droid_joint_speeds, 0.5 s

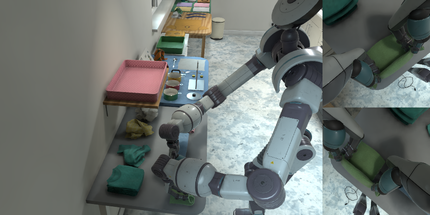R joints 56 2 -66 76 57 -97 55, 477 223 780, -81 -1 -58, 57 18 -80, 0, tips 23 41 155, 30 63 155, 5 57 153. L joints 46 57 -53 91 75 -90 20, 473 385 778, -82 -1 -58, -57 17 80, 0, tips 23 -43 154, 32 -64 155, 6 -62 152. Torso joints 535. Base. Camera 456 1285 1892, 13 -82 -56, -99 -15 -1

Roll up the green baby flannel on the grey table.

[0.02, 0.00, 0.00, -0.02, -0.02, 0.02, -0.02, 1.00, 0.000, 0.000, 0.000, 0.000, 0.000, 0.000, 0.000, 0.000, 0.000, 0.01, -0.02, 0.01, -0.02, -0.02, 0.02, -0.01, 1.00, 0.000, 0.000, 0.000, 0.000, 0.000, 0.000, 0.000, 0.000, 0.000, 0.000, 0.000, 0.000, 0.000]
